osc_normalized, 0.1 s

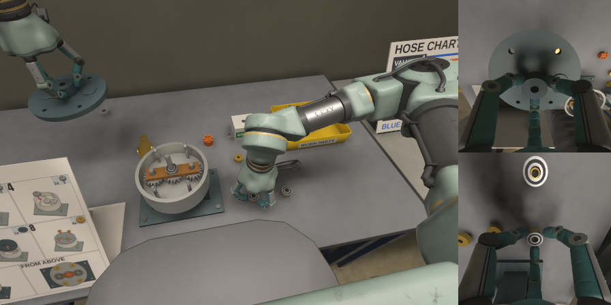R 358 -128 31, 0 0 -100, -87 50 0, 33, tips 0 -25 146, 22 13 146, -21 12 146. L 589 275 260, 0 0 -100, 50 -87 0, 33, tips 0 25 145, 22 -12 146, -20 -12 146. Camera 102 -13 570, 60 -11 -79, -18 -98 0

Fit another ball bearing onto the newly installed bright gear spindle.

[0.000, 0.000, 0.000, 0.000, 0.000, 0.000, 0.53, 0.000, 0.000, 0.000, 0.000, 0.000, 0.000, 0.000, 0.000, 0.000, 0.000, 0.000, 0.000, 0.000, 0.000, 0.000, 0.74, 0.000, 0.000, 0.000, 0.000, 0.000, 0.006, 0.000, 0.000, 0.000]
